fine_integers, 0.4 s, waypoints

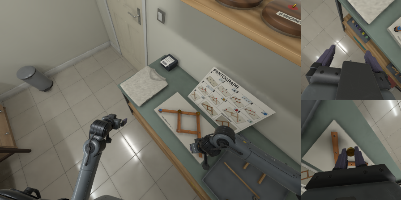R 312 -242 101, 0 0 -100, -34 94 0, 24. L 369 261 157, 47 2 -88, 1 -100 -2, 94. Base. Camera 220 14 860, 42 10 -90, 23 -97 0
31157,-24216,10129,5480,-30897,-68,2430,36881,26081,15747,-30280,-28,-7567,9400,0,0,0

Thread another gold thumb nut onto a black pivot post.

37702,-18470,10189,9786,-29882,-45,38,36900,26038,15687,-30339,-46,-7379,9400,-7,-9,-3
